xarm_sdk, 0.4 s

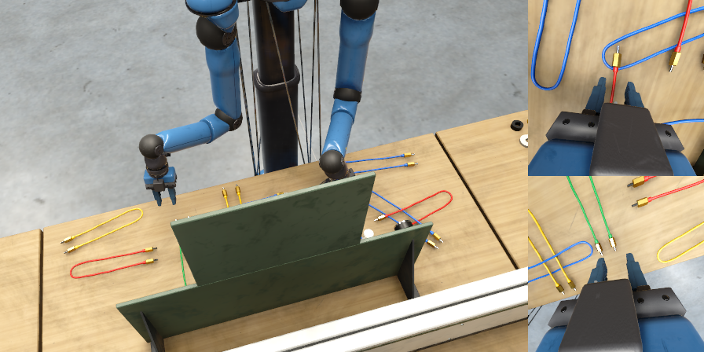R 295 -491 133, 26 -5 -96, -18 -98 0, 37. L 383 124 47, -1 35 -94, 100 6 2, 37. Base. Camera 1215 -311 1473, -56 10 -82, 24 97 -6
right.set_servo_cartesian([294.9, -491.2, 132.7, -180.0, -15.2, -10.2])
right.set_gripper_position(339)
left.set_servo_cartesian([383.3, 124.4, 47.3, 179.0, -20.4, 93.8])
left.set_gripper_position(332)
base.move(0.0, 0.0, 0.0)

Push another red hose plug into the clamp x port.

right.set_servo_cartesian([294.8, -491.2, 132.7, -180.0, -15.2, -10.2])
left.set_servo_cartesian([382.2, 120.4, 20.3, 179.8, -20.8, 95.9])
left.set_gripper_position(158)
